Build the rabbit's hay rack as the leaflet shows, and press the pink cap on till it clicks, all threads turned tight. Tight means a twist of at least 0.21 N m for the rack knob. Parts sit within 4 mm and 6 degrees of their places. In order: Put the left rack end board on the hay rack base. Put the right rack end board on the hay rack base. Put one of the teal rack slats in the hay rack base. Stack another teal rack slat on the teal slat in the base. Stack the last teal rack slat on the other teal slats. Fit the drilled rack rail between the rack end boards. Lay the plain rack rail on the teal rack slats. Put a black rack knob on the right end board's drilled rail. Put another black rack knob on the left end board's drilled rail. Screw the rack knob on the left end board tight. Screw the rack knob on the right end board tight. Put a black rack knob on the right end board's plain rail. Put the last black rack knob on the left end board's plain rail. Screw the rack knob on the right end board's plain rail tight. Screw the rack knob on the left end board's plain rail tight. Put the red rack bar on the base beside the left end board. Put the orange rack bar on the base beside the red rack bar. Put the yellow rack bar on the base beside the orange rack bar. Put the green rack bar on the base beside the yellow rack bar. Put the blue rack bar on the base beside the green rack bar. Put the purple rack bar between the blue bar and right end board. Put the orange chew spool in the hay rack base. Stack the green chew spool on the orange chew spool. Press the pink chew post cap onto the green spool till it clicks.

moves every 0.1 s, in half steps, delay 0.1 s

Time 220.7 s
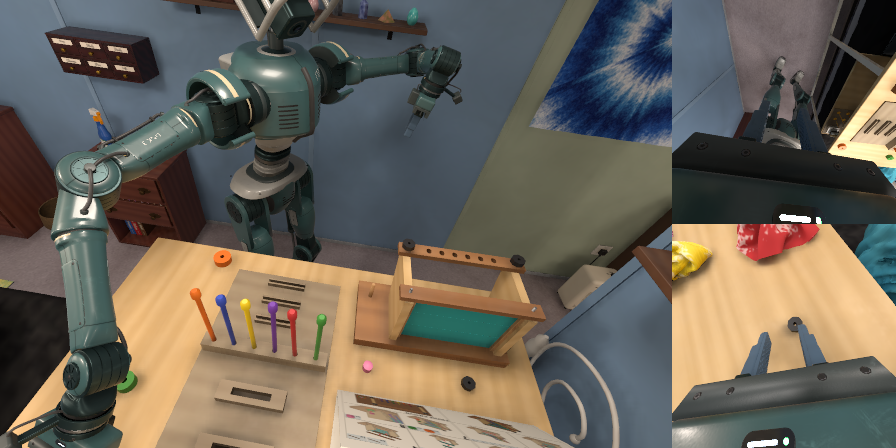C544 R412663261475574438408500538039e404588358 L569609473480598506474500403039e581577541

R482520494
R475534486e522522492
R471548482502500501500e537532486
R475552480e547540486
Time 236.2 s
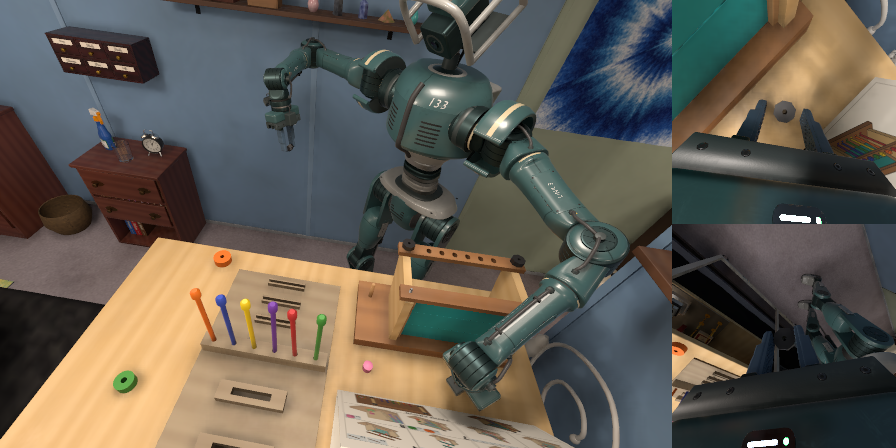C544 R475640486517598488560500580029e489585564 L593679312539591518542500409048e625594341

hold
hold
L502502501500500500460
L502502501500500500460
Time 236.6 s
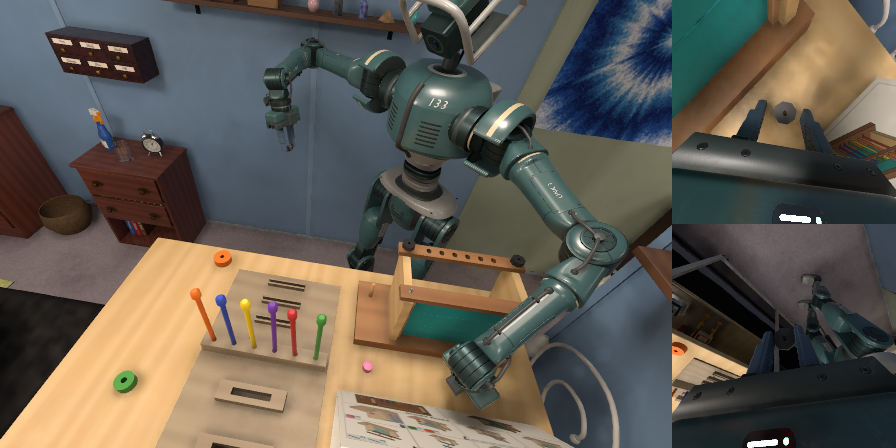C544 R475639486517598488560500580029e489585564 L593679312539591517542500409048e625595341

L503502500500498500460
L502502497500498500467
hold
hold
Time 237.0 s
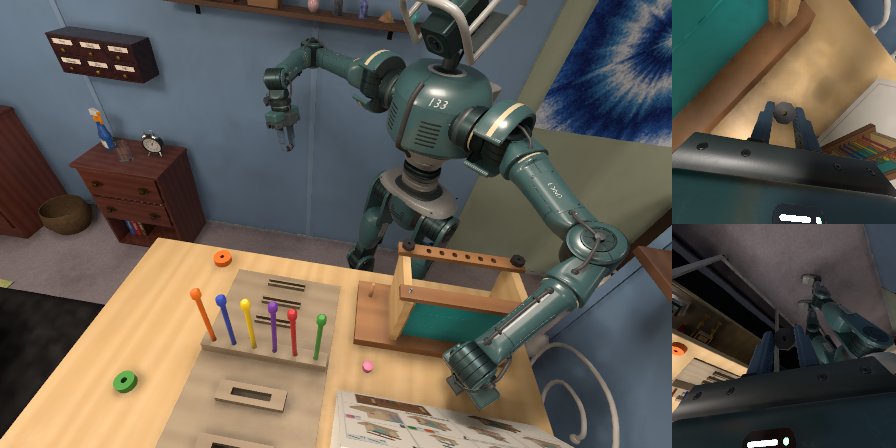C544 R475639486517598488560500580029e489585564 L593679312538591518543500410027e626595341

hold
L501490498
L498476499501504498500
L490458497502516501500
L477444494502528501500
L456436491501538498500
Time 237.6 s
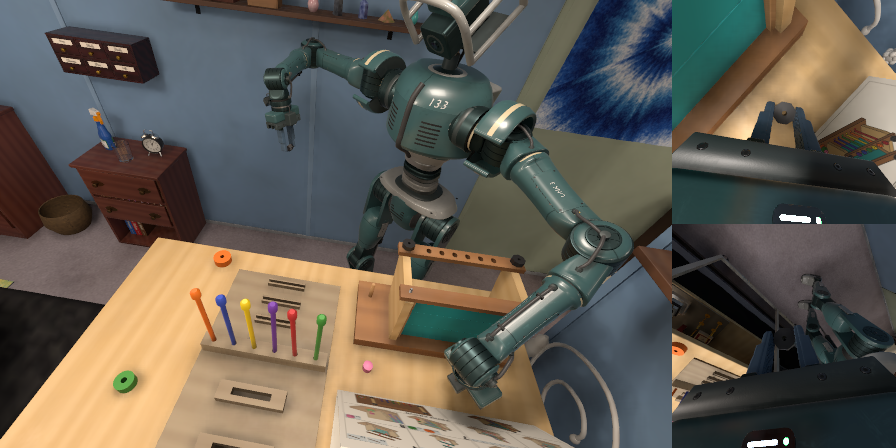C544 R475639486517598488560500580029e489585564 L592674311539591516538500407027e627593341

L436432491501544498500
L422430492502546501500
L418434494502544501500e447472494
L416438497500542500500
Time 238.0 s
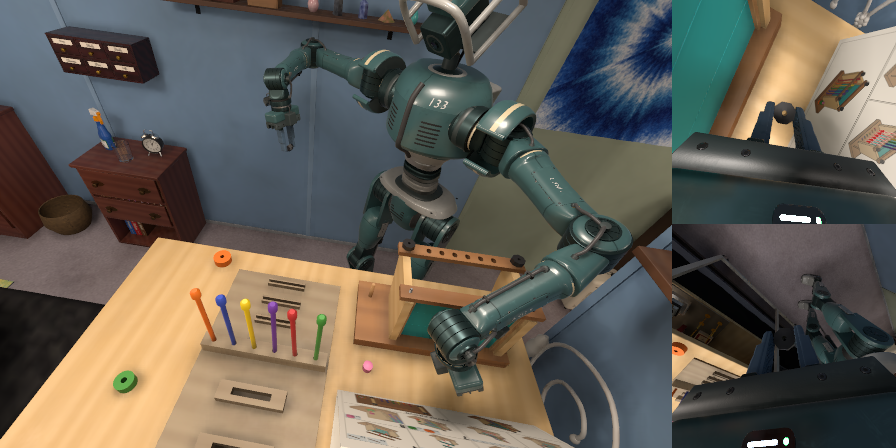C544 R475639486517598488560500580029e489585564 L581661310542591505511501401027e620589340

L412440502500544500500
L413446508500546500500
L409448512500548503500
L408450520502550501500
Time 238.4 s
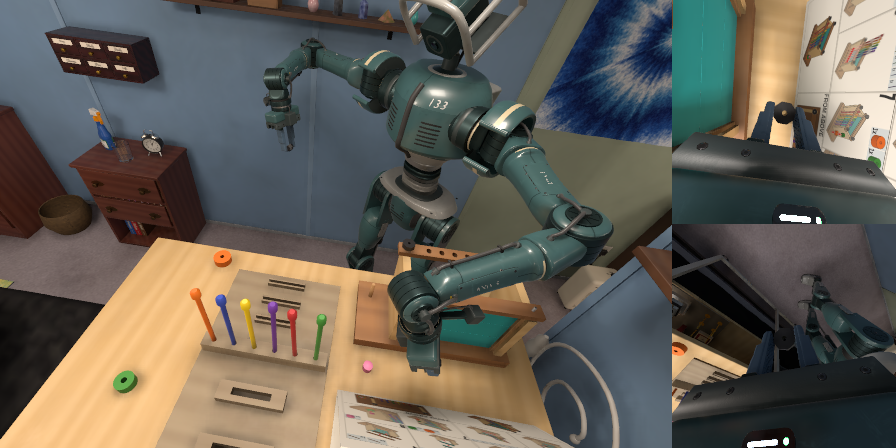C544 R475639486517598488560500580029e489585564 L560646310541591490472501404027e607584339

L409454525500552500500
L407456534499556502500
L410458541499556502500e453476514
L415464550500558503500e456476514
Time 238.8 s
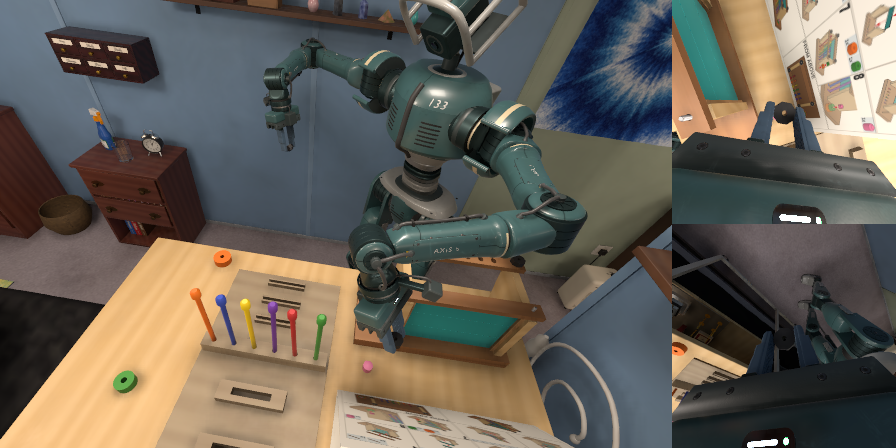C544 R475639486517598488560500580029e489585564 L539635316533591474436501423027e595579341

L419466558500560503500e463476514
L425470566499560502500e469480514
L429472574499562502500e469484514
L435472579499560502500e470482515
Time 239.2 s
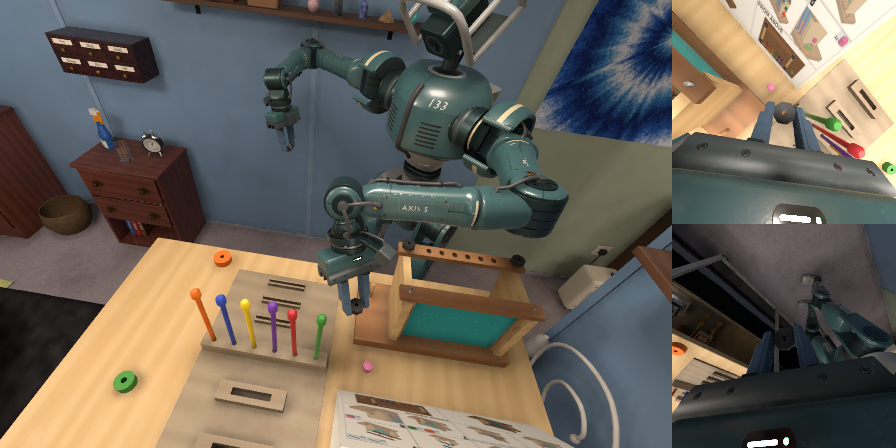C544 R475639486517598488560500580029e489585564 L520627328517591462409500459027e586574345

L441474586500558500500e469482517
L449474582500550500500e472484516
L456474572500540500500e475484516
L472480552500522500500
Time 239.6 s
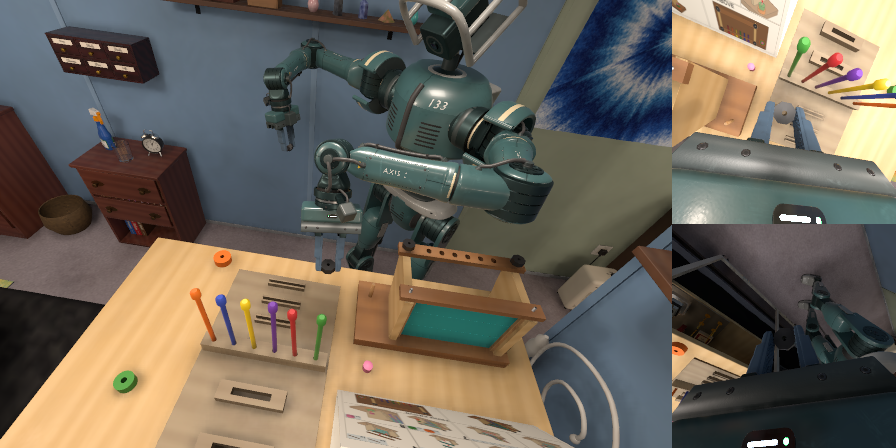C544 R475639486517598488560500580029e489585564 L507621346499591458400500502027e579570348

L484486530500508500500
L493494512
hold
hold
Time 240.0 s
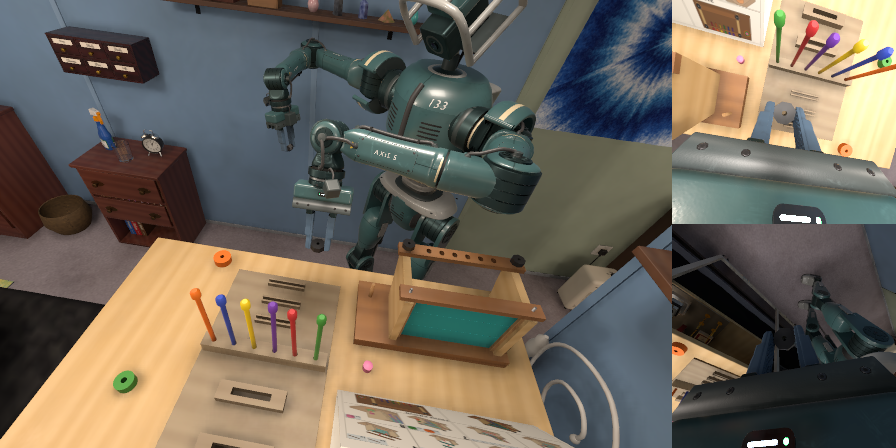C544 R475639486517598488560500580029e489585564 L502618354495590458401500513027e575568351

L500500500
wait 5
L501500498
hold
hold
hold
B500500502
B501498508
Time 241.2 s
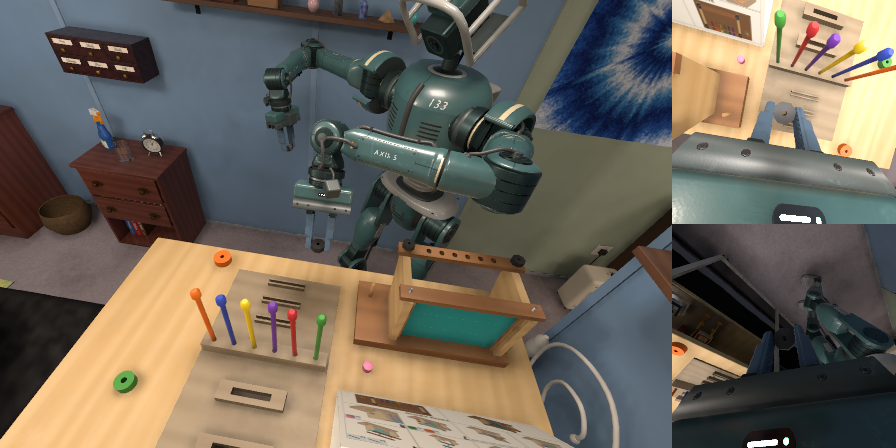C544 R475639486517598488560500580029e489585564 L503618354495591458401500512027e575568351

B501496518
B502493528
B503491536
B503489544
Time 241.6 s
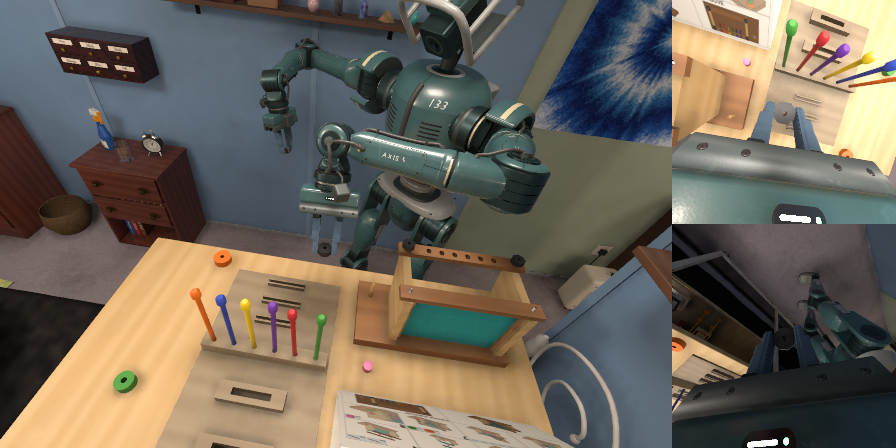C544 R473639482517598488557500582029e483585560 L506618351496591458400500508027e580568351

B504488552
B505486559
B505485564
B506483570
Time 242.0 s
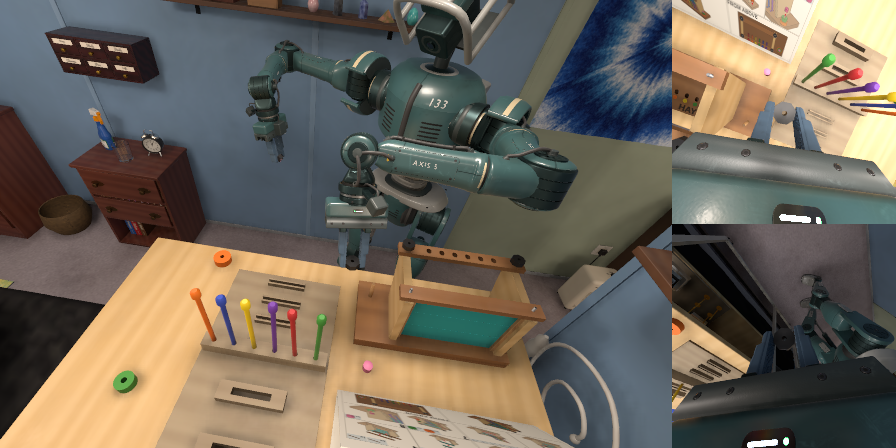C544 R467639466519598492542500591029e465585545 L522618343504591458400500491027e594568355

B506483574
B506482577
B506482577
B507481578
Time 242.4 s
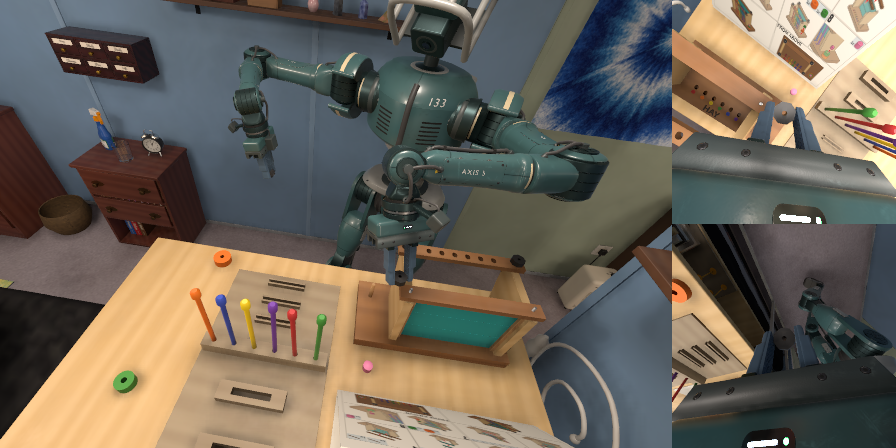C544 R464639443520598496521500598029e444585519 L546618335513591460405500469027e613568363

B507481578
B507482577
B506483575
B506484571
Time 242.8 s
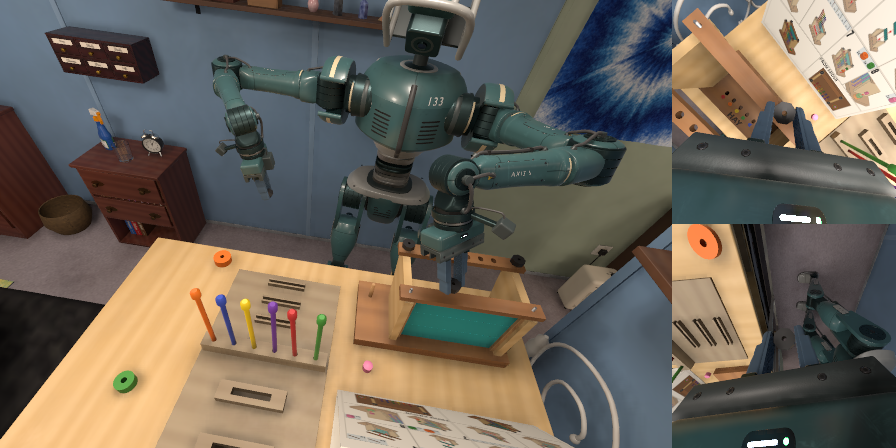C544 R467640419521598501497500600029e429585488 L571618334522591464415500447027e630568377

B505485565
B504486558
B504487553
B504489545
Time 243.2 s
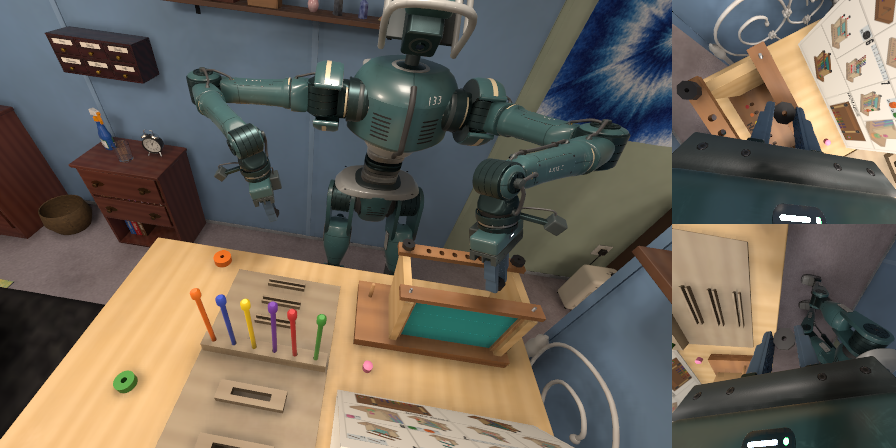C544 R473639401520598505478499598029e422585459 L591618336529591469426500433027e642568391

L500500500 B503491536
B502494528
B501496519
B500498509
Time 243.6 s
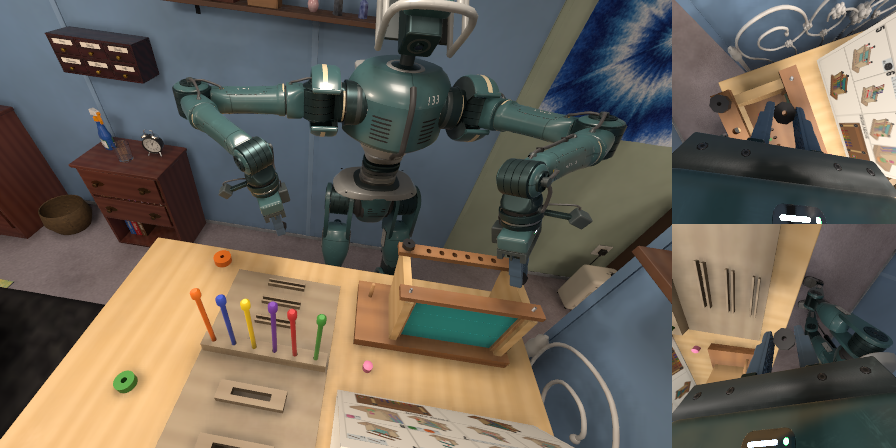C544 R479640389519598508466500594029e421585442 L604618341532591473436500423027e647568401

hold
hold
hold
hold
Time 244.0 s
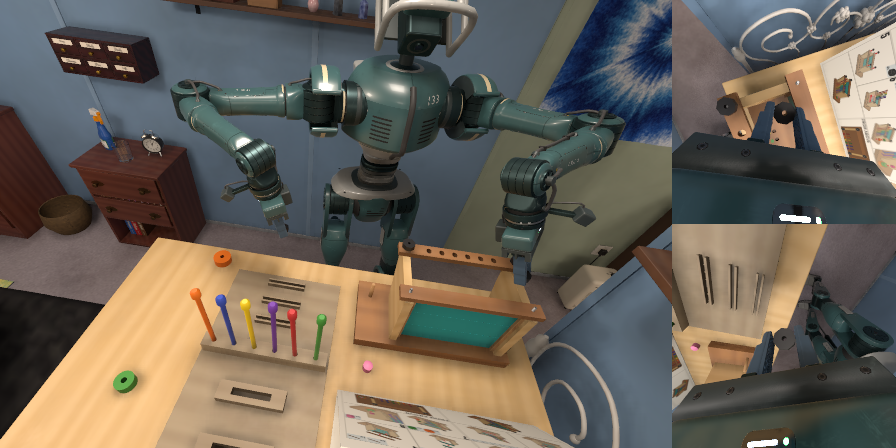C544 R480639387519598508463500593029e421585440 L607618342533590473438500422027e648568402

R509498492498492499500 L501504493
R520494485497480495500 L504510485
R537490473493462489500 L505518474500498500500
R551488464488446486500 L506522467
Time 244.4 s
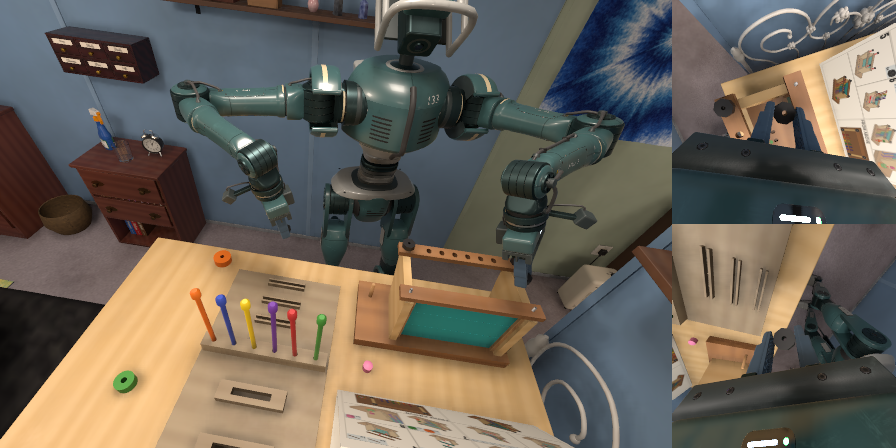C544 R482639385520598508457502590029e422585437 L607619340533591474438500422027e647569402

R556486458484436482500 L505520471499498502500
R556486458479432481500 L505512481
R555486462479432481500 L502506491
R555484462476430481500
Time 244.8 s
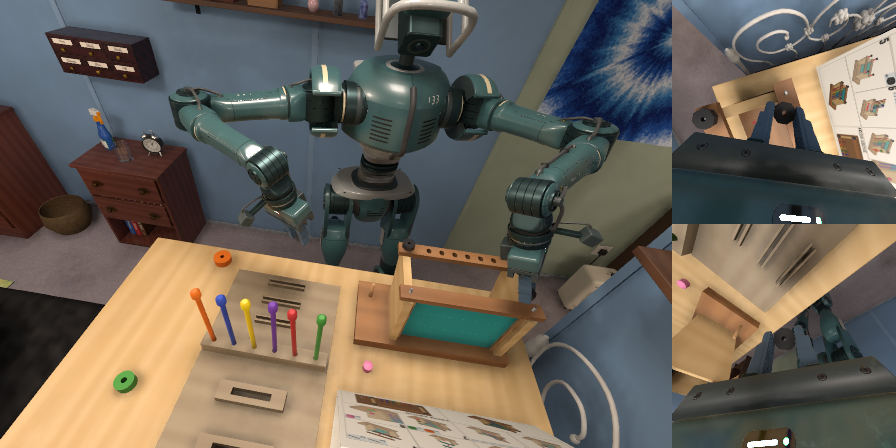C544 R492636378528596509426515566029e425584425 L609623335533591474439500421027e645572400

R552486462475430480500
R551486461473432479500e524494460
R548486464472434481500e521498463
R548486464469434481500e524504463
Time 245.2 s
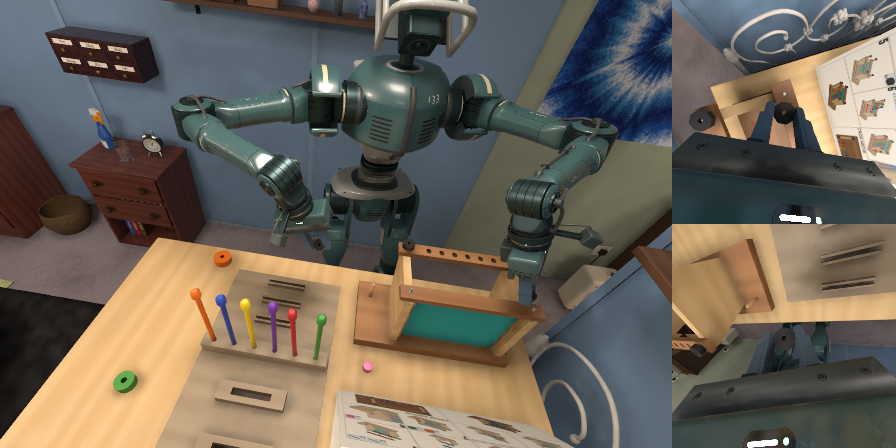C544 R506633368539592510408538508029e431584415 L609623334533591474439499421027e645572400

R548488464468434480500
R550486463465434480500
R551486464465436480500
R550486465465438480500
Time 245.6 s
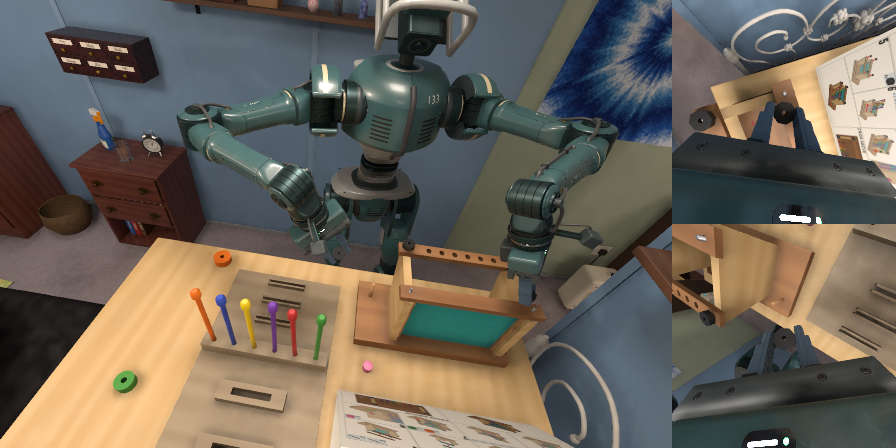C544 R515630361547588510421547460029e437586407 L609623334533591474439499421027e645572400

R551486464460438479500
R552486460458438479500
R555484459458440479500
R555484459458442479500
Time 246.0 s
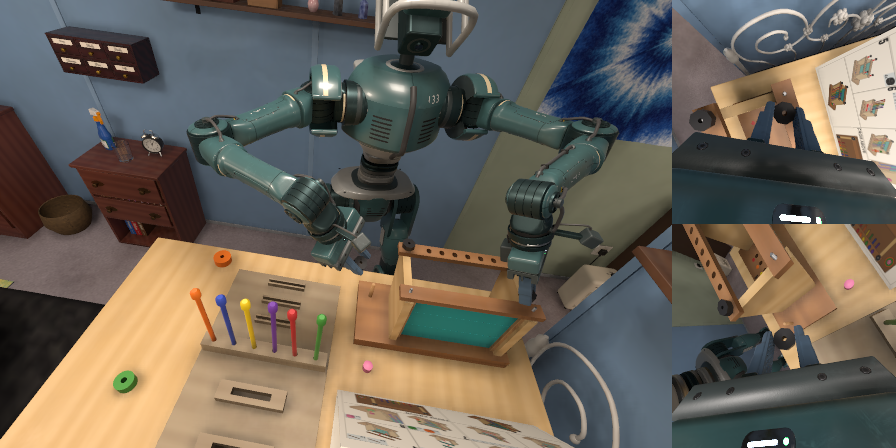C544 R528627352557582510464536414029e444589399 L609623334533591474439499421027e645572400

R555484459456446481500
R552486462462454483500e546506467
R541488471471466488500e538502474
R525492481481480492500e521500486
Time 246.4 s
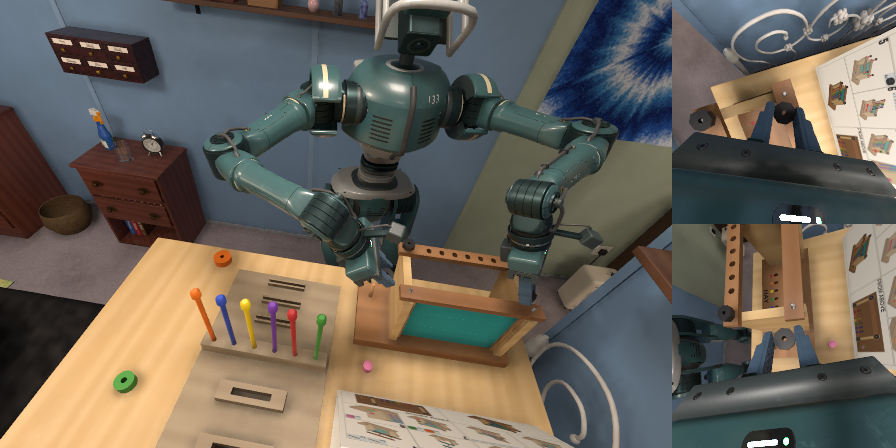C544 R540623343564576511506509401029e455592391 L609623334533591474439499421027e645572400

R510498490
R502500497498498499500
R500500500
hold
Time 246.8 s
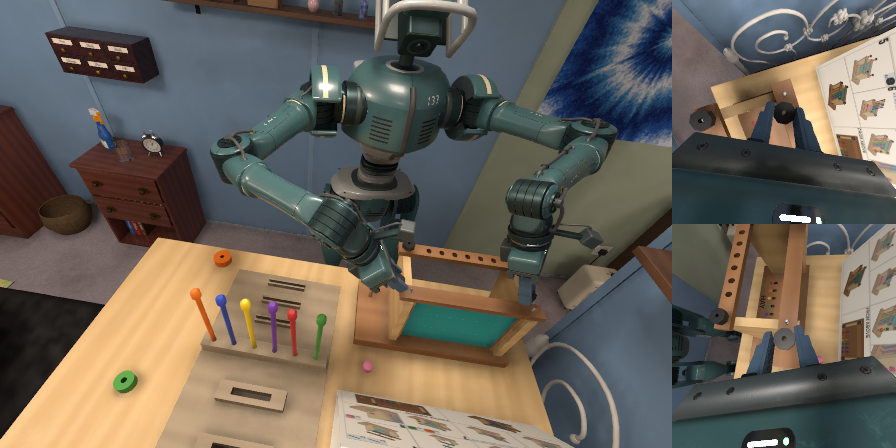C544 R544622340566575510516500401029e458592389 L609623334533591474439499421027e645572400

hold
R512502501
R526504500
R534506499
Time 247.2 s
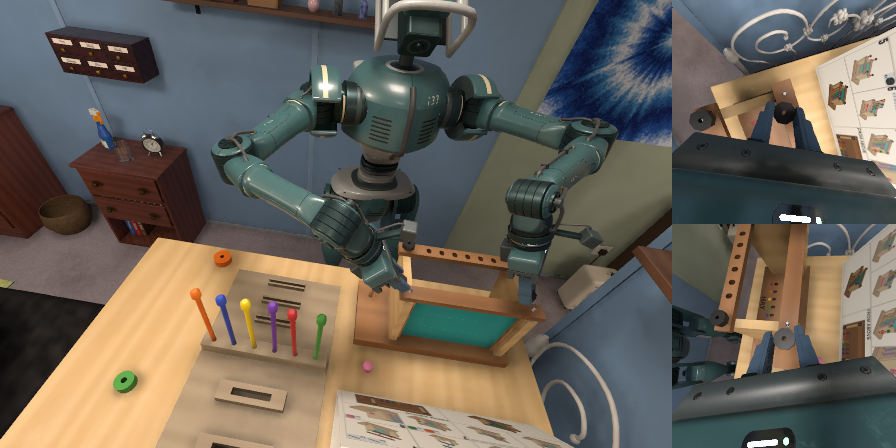C544 R546623340566574511516500401029e458592389 L609623334533591474439499421027e645572400

R537506498499502502500
R527512498
R513516500
R504516501
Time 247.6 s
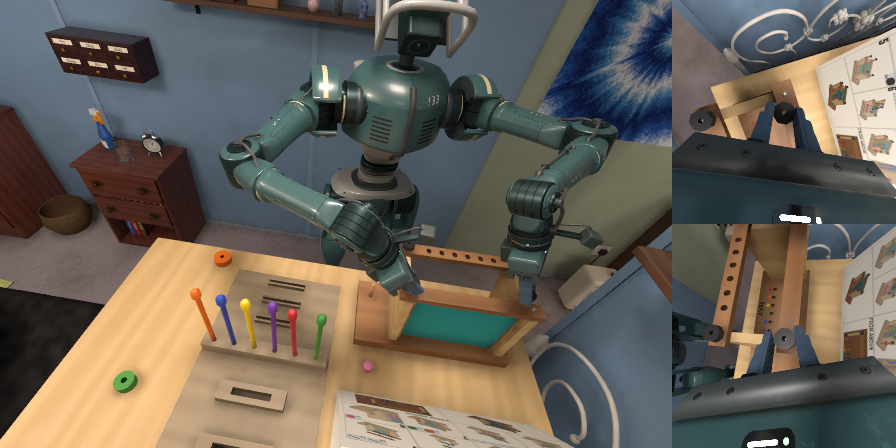C544 R552625340565575510515500401029e463592386 L609623334533591474439499421027e645572400

R502514501
R500508500
hold
hold
